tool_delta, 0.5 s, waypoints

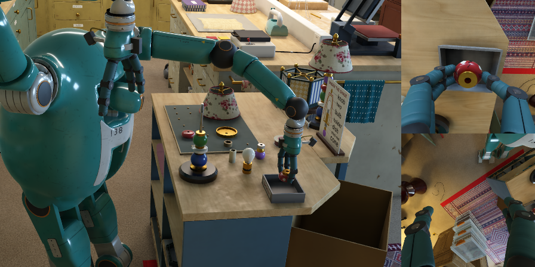R -146 402 1030, 0 100 0, 35 0 94, 126, tips 0 -75 146, 12 74 147, -12 74 147. L 332 822 1488, 0 100 1, 14 1 -99, 45, tips 0 32 146, 12 -30 147, -12 -30 146. Base. Camera 1651, 2 42 91, 100 -6 0

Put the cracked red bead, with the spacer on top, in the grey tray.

R500500500 L497503535500500502486t500485496i500511497m500511497 B500500500
